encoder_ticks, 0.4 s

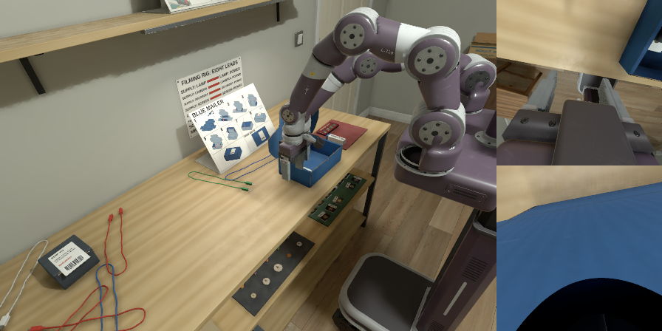R joints -31 69 12 59 0 40 31, 505 73 58, 1 0 -100, -1 -100 0, 67. L joints 10 17 46 89 -2 28 -9, 417 258 162, -1 2 -100, 0 -100 -2, 70. Torso joints 794. Base. Camera -17 899 751, 58 -57 -58, -74 -66 -9
1701,2830,2184,2718,2046,2503,2406,67,2164,2247,2569,3059,2023,2369,1951,70,794,0,0,2048

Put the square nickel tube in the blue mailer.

1740,2650,2216,2862,2051,2512,2363,58,2164,2247,2569,3059,2022,2368,1953,70,794,0,0,2048
